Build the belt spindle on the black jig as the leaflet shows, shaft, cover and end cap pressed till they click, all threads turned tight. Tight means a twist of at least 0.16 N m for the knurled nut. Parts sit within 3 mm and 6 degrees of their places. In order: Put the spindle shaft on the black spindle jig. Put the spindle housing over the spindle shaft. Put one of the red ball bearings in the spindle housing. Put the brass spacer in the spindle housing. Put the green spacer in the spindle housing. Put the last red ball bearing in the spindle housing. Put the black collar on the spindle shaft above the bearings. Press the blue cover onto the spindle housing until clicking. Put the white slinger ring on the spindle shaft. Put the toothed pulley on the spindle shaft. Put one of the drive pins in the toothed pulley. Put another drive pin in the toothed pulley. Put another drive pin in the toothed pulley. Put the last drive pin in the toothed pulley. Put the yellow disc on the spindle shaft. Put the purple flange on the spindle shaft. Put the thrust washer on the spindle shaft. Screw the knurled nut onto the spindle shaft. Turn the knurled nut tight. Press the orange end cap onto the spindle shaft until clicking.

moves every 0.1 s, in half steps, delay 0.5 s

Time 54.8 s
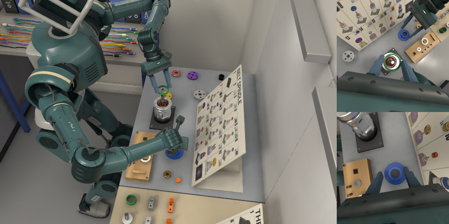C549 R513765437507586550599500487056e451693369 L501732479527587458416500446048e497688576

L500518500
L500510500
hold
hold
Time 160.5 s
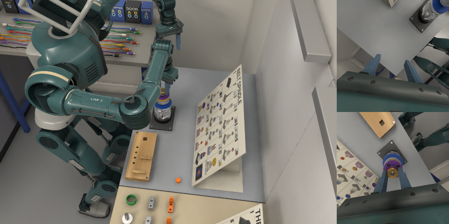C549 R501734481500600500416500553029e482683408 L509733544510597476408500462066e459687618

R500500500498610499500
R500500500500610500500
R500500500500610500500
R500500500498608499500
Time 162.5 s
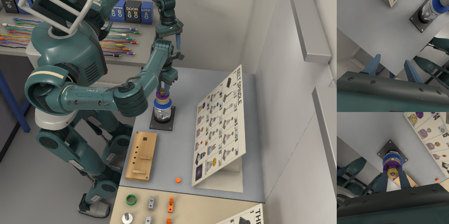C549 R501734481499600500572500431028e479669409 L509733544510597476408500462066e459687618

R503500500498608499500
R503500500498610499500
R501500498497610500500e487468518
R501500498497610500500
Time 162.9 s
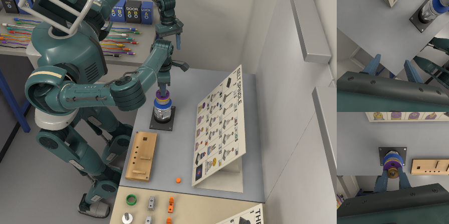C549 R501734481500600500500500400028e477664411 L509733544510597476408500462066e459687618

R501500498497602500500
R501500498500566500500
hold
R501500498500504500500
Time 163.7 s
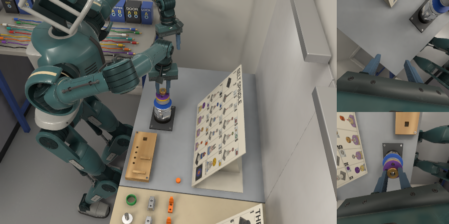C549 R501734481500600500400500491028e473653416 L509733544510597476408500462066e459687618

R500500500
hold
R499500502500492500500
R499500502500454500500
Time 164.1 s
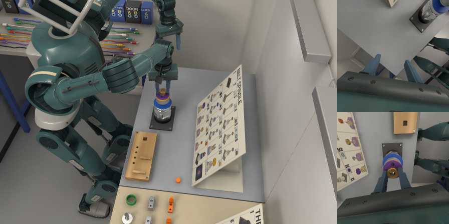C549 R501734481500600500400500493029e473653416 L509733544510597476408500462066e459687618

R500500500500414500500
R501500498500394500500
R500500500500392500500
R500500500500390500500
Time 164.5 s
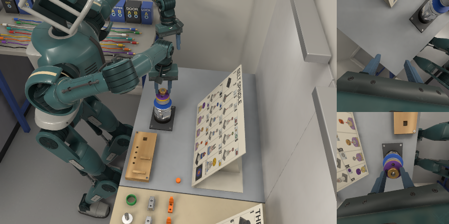C549 R501734481500600500400500493038e473653415 L509733544510597476408500462066e459687618

R500500500500390500500
R500500500500390500500
R500500500500390500500e508520494
R500502500502390501500
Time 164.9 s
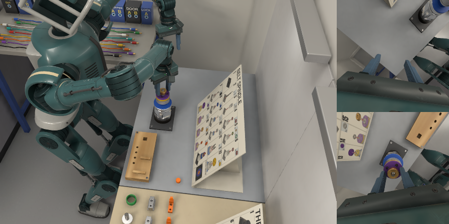C549 R501734481500600500423500436038e475657413 L509733544510597476408500462066e459687618

R500500500502392501500
R500502500500390500500
R500500500500390500500
R500500500500392500500e504516498
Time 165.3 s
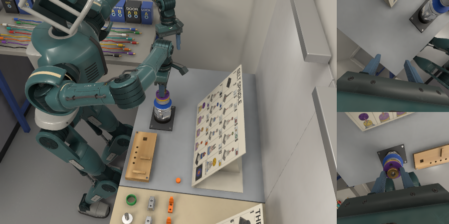C549 R501734481500600500493500400038e477663411 L509733544510597476408500462066e459687618

R500500500500390500500
R500500500500390500500
R500500500502392501500
R500500500502390501500
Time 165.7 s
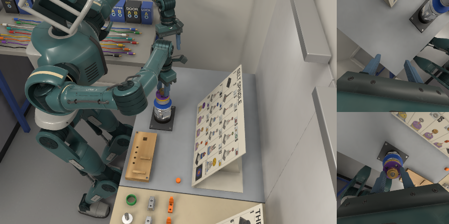C549 R501734481500600500567500426038e479668409 L509733544510597476408500462066e459687618

R500500500500392500500e503512497
R500500500500390500500
R500500500499392502500
R500502500499390502500
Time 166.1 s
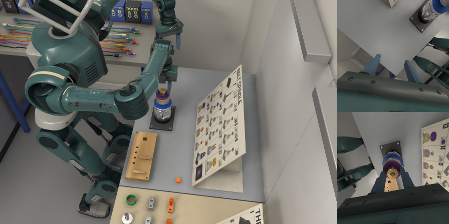C549 R501734481500600500600500498038e480672409 L509733544510597476408500462066e459687618

R500500500500390500500
R500500500502390501500e501510498
R500500500502390501500
R500500500500392500500
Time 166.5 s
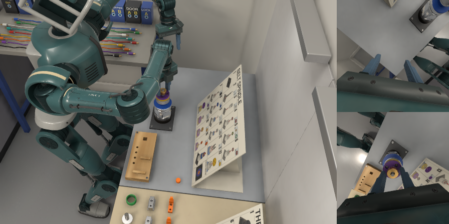C549 R501734481500600500571500571038e480676408 L509733544510597476408500462066e459687618

R500500500500392500500
R500500500500390500500
R500500500500398500500
R500500500500436500500
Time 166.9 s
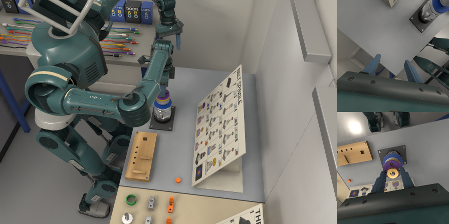C549 R501734481500600500497500600038e481679408 L509733544510597476408500462066e459687618

R500500500500478500500
hold
hold
R500500500500500500479
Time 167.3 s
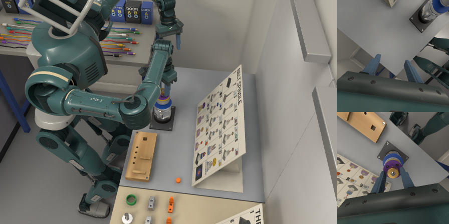C549 R501734481500600500426500568038e482682408 L509733544510597476408500462066e459687618

hold
hold
hold
R502500501500508500500
R502500501500546500500e499488502
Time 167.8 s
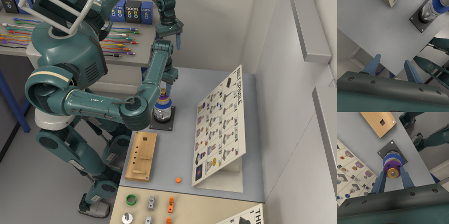C549 R501734481500600500415500553038e482683408 L509733544510597476408500462066e459687618

R500500500500586500500
R500500500500606500500
R500500500500608500500
R500500500498608499500
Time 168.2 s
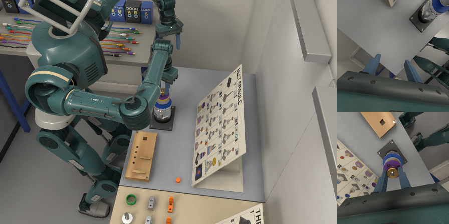C549 R501734481500600500415500552029e482683408 L509733544510597476408500462066e459687618

R502500501498608499500e497482503
R500500500500610500500
R500500500500610500500
R502500501498608499500
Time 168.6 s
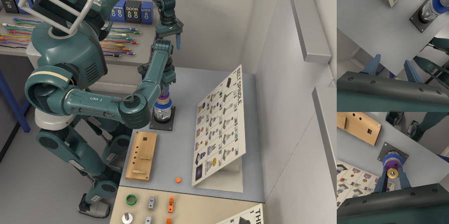C549 R501734481500600500453500588029e481681408 L509733544510597476408500462066e459687618

R502500501498608499500
R502500501500610500500e496480502
R502500501500610500500
R502500501498608499500
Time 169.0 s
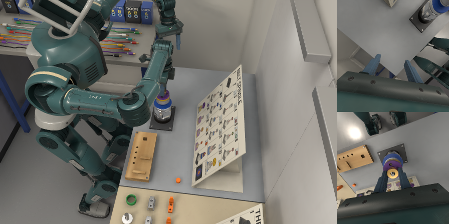C549 R501734481500600500531500595029e481678408 L509733544510597476408500462066e459687618

R502500501498610499500
R502500501500610500500
R502500501500610500500e493476502
R502500501498608499500
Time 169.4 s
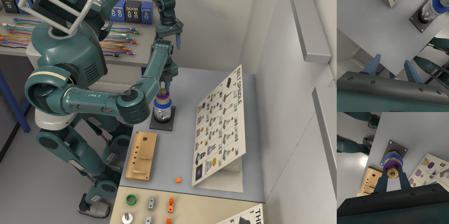C549 R501734481500600500590500544029e480675408 L509733544510597476408500462066e459687618

R502500501498608499500
R502500501498610499500
R502500501498608499500
R502500501498610499500
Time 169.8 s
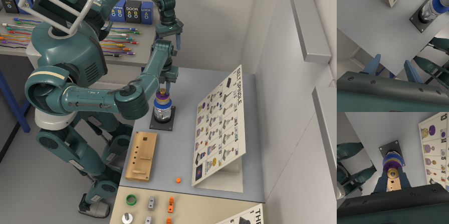C549 R501734481500600500594500465029e480672409 L509733544510597476408500462066e459687618

R502500501498610499500e491470511
R502500501498610499500
R502500501498610499500
R501500498497608500500
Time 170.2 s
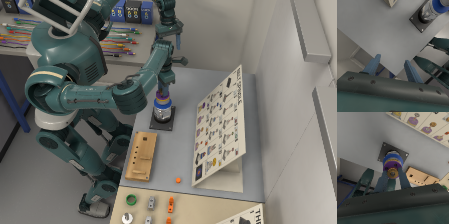C549 R501734481499600500540500408029e478667410 L509733544510597476408500462066e459687618

R500500500497608500500
R500500500497610500500
R500500500497602500500
R500500500500564500500
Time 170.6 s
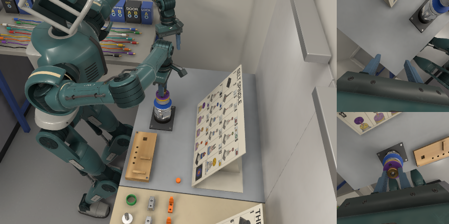C549 R501734481500600501461501408029e476662411 L509733544510597476408500462066e459687618

R500500500500524500500
hold
hold
R500500500500500500510
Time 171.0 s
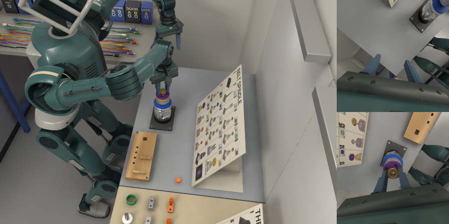C549 R501734481500600500407500464029e474657414 L509733544510597476408500462066e459687618

hold
hold
hold
R500500500500492500500
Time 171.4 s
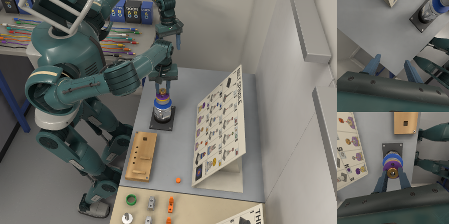C549 R501734481500600500400500492029e474654415 L509733544510597476408500462066e459687618

R500500500500454500500
R500500500500414500500
R500500500500394500500
R500500500502392501500e509522489
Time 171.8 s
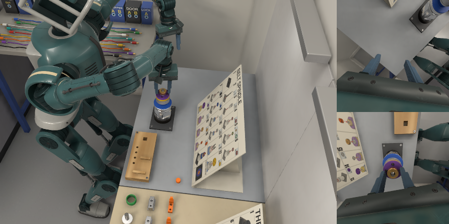C549 R501734481500600500400500492039e474654415 L509733544510597476408500462066e459687618

R501500498500390500500
R501500498500392500500
R500502500500392500500
R500500500500392500500
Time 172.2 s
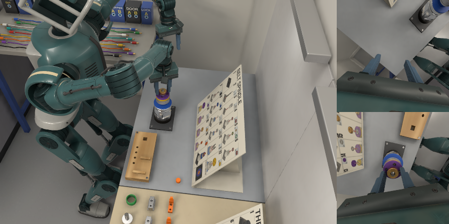C549 R501734481500600500408500460039e475657413 L509733544510597476408500462066e459687618

R500500500500392500500
R500500500500390500500
R500500500502390501500
R500500500502392501500e504516498
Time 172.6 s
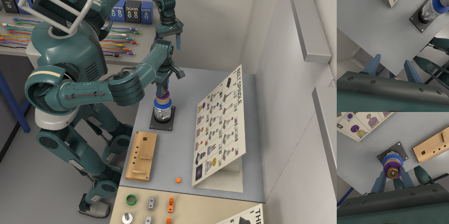C549 R501734481500600500465500406039e477662411 L509733544510597476408500462066e459687618

R500500500500392500500
R500500503500390500500
R500500500500392500500
R500502500500392500500
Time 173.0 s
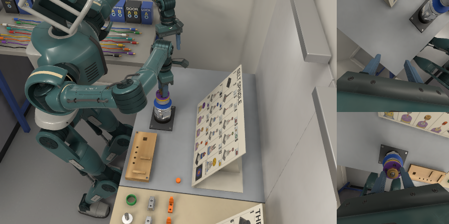C549 R501734481500600500544500410039e478668409 L509733544510597476408500462066e459687618

R500500500500392500500
R500500500500392503500e503510500
R500500500499390502500
R500500500500390500500
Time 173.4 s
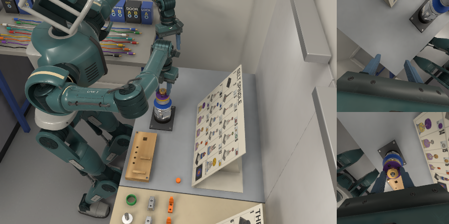C549 R501734481500600500595500470039e479672409 L509733544510597476408500462066e459687618

R500500500502390501500
R500500500502392501500
R500502500500390500500
R500500500500390500500
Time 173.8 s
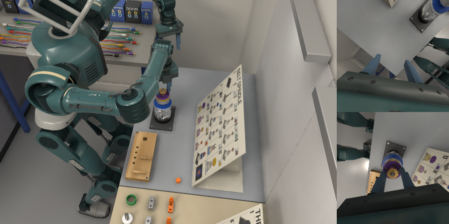C549 R501734481500600500588500548039e480675408 L509733544510597476408500462066e459687618

R500500500500390500500e502506501
R500500500500390500500
R500500500500392500500
R500500500500400500500
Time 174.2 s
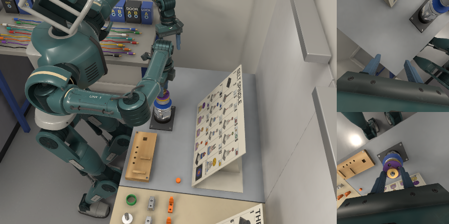C549 R501734481500600500526500596039e481679408 L509733544510597476408500462066e459687618

R500500500499436502500
R500500500499476502500
hold
hold
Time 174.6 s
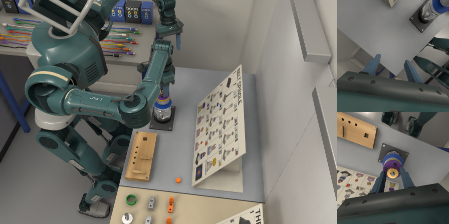C549 R501734481500600500448500585039e481681408 L509733544510597476408500462066e459687618

R500500500500500500479
hold
hold
hold
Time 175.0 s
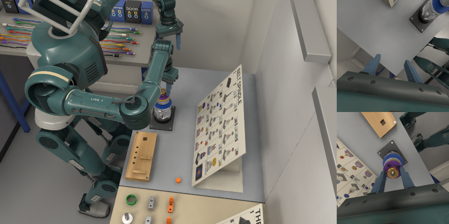C549 R501734481500600500414500551039e482683408 L509733544510597476408500462066e459687618

R500500500500508500500
R500500500500546500500
R500500500501586498500
R500500500501606498500e497484500
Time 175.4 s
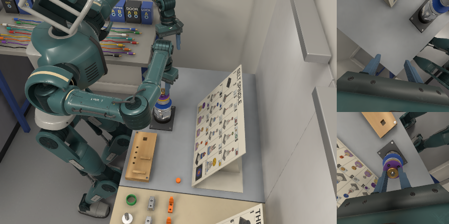C549 R501734481500600500414500551029e482683408 L509733544510597476408500462066e459687618

R500500500500608500500
R500500500500608500500
R500500500498608499500
R500500500498608499500
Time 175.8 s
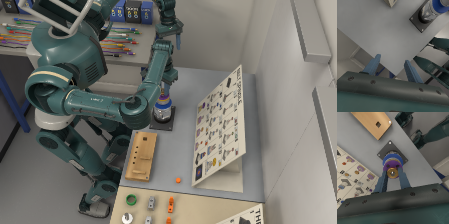C549 R501734481500600500428500569028e482683408 L509733544510597476408500462066e459687618

R500500500498608499500
R500500500500608500500e496480502
R500500500500610500500
R500500500498610499500
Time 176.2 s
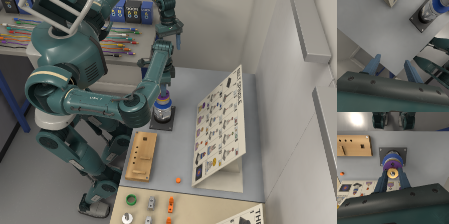C549 R501734481500600500499500600028e481680408 L509733544510597476408500462066e459687618

R502500501498608499500
R500500503500610500500
R502500501500610500500
R502500501500608500500e495478503
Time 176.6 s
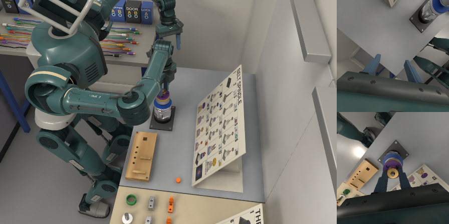C549 R501734481500600500571500570028e481677408 L509733544510597476408500462066e459687618

R502500501498608499500
R502500501498608499500
R502500501498610499500
R502500501498610499500
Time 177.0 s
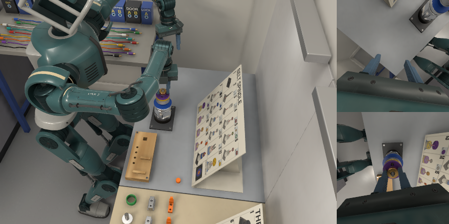C549 R501734481500600500600500496028e480674408 L509733544510597476408500462066e459687618

R502500501498610499500e493474508
R502500501498608499500
R503500500498608499500
R503500500498608499500
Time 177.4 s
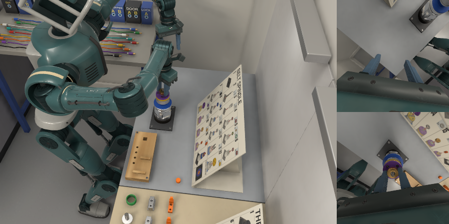C549 R501734481499600500567500426028e479670409 L509733544510597476408500462066e459687618

R503500500498610499500
R503500500497610500500e490468515
R503500500497608500500
R501500498497610500500
